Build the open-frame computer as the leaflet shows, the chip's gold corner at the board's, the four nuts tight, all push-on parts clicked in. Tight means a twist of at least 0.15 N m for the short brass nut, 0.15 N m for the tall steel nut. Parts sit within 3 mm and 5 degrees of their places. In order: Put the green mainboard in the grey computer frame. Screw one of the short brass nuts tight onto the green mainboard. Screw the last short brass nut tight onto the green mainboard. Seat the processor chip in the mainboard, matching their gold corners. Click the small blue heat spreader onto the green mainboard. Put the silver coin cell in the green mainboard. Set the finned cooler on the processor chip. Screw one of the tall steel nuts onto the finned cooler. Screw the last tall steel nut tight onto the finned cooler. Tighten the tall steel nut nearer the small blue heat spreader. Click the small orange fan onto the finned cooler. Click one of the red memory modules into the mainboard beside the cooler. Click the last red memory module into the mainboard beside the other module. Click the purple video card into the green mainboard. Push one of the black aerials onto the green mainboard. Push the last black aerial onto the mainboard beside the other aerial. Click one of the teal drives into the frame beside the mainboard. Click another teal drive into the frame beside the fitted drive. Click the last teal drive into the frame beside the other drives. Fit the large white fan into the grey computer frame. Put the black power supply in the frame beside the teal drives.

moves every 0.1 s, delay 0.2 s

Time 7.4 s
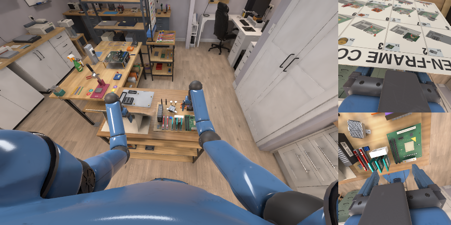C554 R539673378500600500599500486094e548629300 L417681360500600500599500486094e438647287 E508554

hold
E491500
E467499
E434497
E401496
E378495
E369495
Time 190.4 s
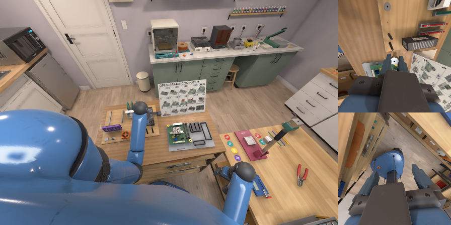C552 R580691273500600500582500442094e546654204 L474671357504597522486478597021e456655276 E520552

L557502498495466489500
L555504498495467490500
L545513498494473494500
L532523498492480498500
L517530498491489501500
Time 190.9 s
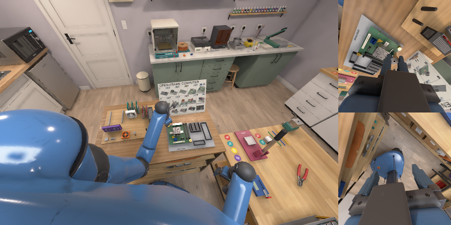C552 R579691273500600500582500442094e545654204 L501676356507599516432493573021e464653282 E520552

L505532498491496503500
L499527498491499504500
L498518498493500504500
L499509498496500502500
hold
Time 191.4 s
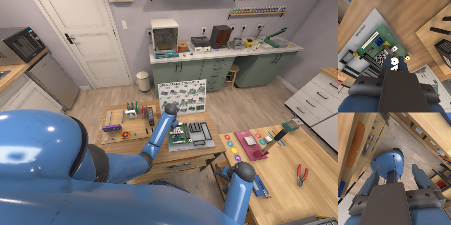C552 R580691273500600500582500442094e546654204 L504689355500600501428500569021e468651286 E520552

hold
hold
L500503500
L501506501
L501506501
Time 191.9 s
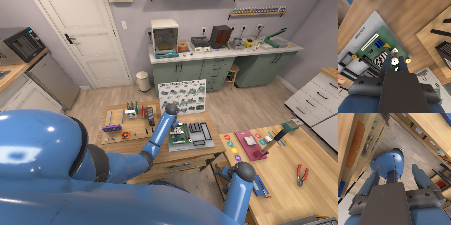C552 R580691273500600500582500442094e546654204 L504691355500600500428500569021e468651287 E520552

L500504500
L500504499
L500504500
L500504500
L500504500
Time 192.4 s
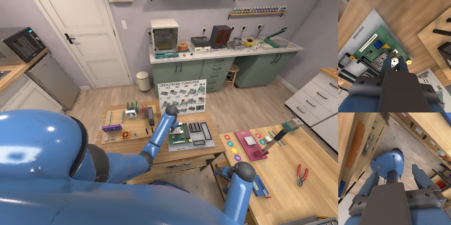C552 R580691273500600500582500442094e546654204 L504694355500600500428500569021e467651286 E520552

hold
hold
hold
L500501500500523500500
L500501500500546500500
L500501500500553500500
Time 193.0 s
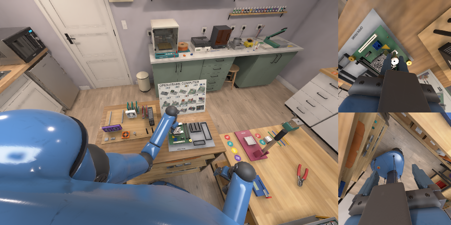C552 R580691273500600500582500442094e546654204 L504694355500600500438500579021e467652286 E520552

L500501500500554500500
L500501500500554500500
L500501500500554500500
L501501500500555500500
L501501501500555500500
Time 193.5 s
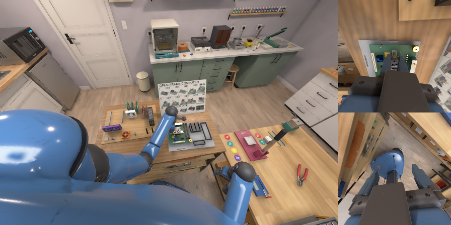C552 R580691273500600500582500442094e546654204 L504694355500600500525500597021e467652286 E520552

L500501501500554500500
L500501501500554500500
L501501501500554500500
L501500501500554500500
L501500501500554500500
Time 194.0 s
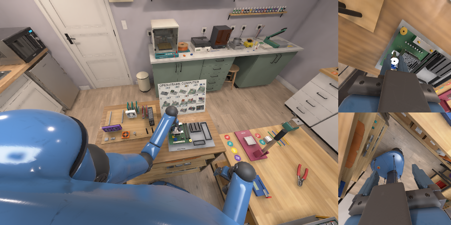C552 R580691273500600500582500442094e546654204 L504694355500600500599500517021e467652286 E520552

L501500501500554500500
L501500501500554500500
L501500501500554500500
L501500501500554500500
L501500501500554500500
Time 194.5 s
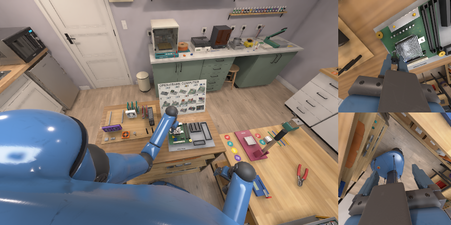C552 R580691273500600500582500442094e546654204 L504694355500600500565500424021e467652286 E520552

L502500501500554500500
L502500501500555500500
L502500500500555500500
L502500500500554500500
L502500500500554500500
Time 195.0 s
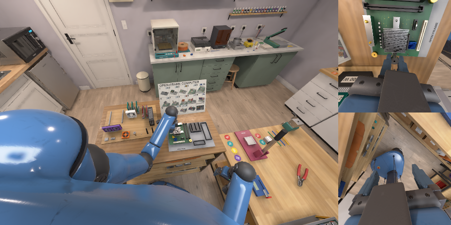C552 R580691273500600500582500442094e546654204 L504694355500600500477500403021e468652286 E520552

L502500500500554500500
L501500500499554500500
L501500500499554500500
L501500500500554500500
L501500500500550500500
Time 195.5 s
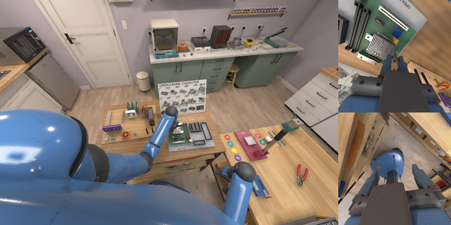C552 R580691273500600500582500442094e546654204 L504694355500600500405500470021e467652286 E520552

L501500500500531500500
hold
hold
hold
L501500500500500500510
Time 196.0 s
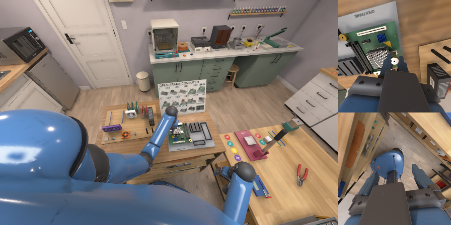C552 R580691273500600500582500442094e546654204 L504694355500600500404500528021e467652286 E520552

L501500500500500500509
hold
hold
L500500500500488500500
L500500500500466500500
L499500500500452500500
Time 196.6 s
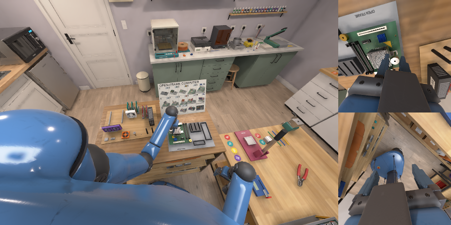C552 R579691273500600500582500442094e545654204 L504694355500600500403500525030e467652286 E520552

L499500499500447500500
L500500499500447500500
L500499500500447500500
L500499500500447500500
L500500500500447500500
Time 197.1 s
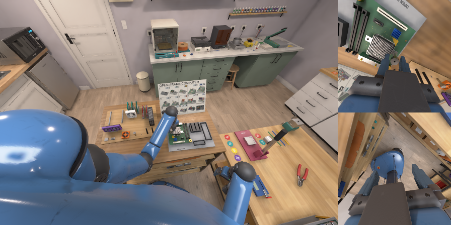C552 R580691273500600500582500442094e546654204 L504694355500600500429500430030e467652286 E520552

L500500500500447500500
L500500500500447500500
L500500500500447500500
L500500500500448500500
L500500500500447500500
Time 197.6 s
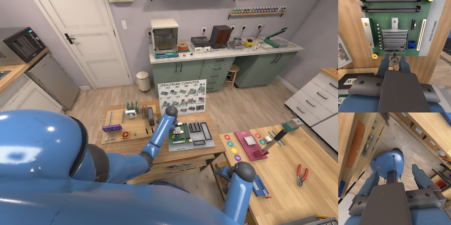C552 R580691273500600500582500442094e546654204 L504694355500600500524500403030e467652286 E520552

L500499500500447500500
L500499500500447500500
L500500500500447500500
L500500499500447500500
L500500500500447500500
